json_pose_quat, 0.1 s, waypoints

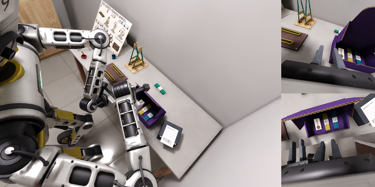R 414 -87 171, 33 10 -94, 29 -96 0, 19. L 396 43 110, 85 32 -43, 36 -93 3, 28. Base. Camera 248 -371 783, 31 46 -83, 91 -40 11
{"right": {"position": [0.414, -0.087, 0.171], "rotation": [0.026, -0.974, -0.146, -0.172], "gripper": 0.019}, "left": {"position": [0.396, 0.043, 0.110], "rotation": [0.088, -0.829, -0.163, -0.528], "gripper": 0.028}, "base": [0.000, 0.000, 0.000]}

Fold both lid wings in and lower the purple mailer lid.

{"right": {"position": [0.414, -0.087, 0.172], "rotation": [0.028, -0.973, -0.146, -0.176]}, "left": {"position": [0.432, 0.075, 0.145], "rotation": [0.031, -0.879, -0.209, -0.427], "gripper": 0.061}, "base": [0.001, 0.000, 0.000]}
